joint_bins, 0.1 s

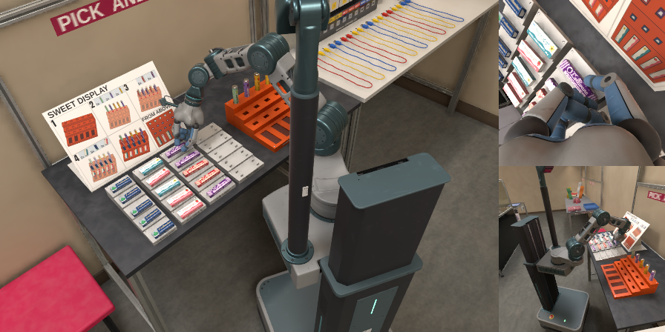R joints 13 -50 39 85 -38 41 132, 493 375 915, -19 44 -88, 36 -80 -48, 0, tips 0 23 127, 18 0 160, 0 -18 94, -18 0 160. Torso joints 576. Base. Camera -615 424 1875, 68 -18 -71, -31 -95 -6

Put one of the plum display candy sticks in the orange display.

128 128 128 128 128 128 128 0 128 128 128 124 128 126 128 128 128 129 128 127 128 128 128 128
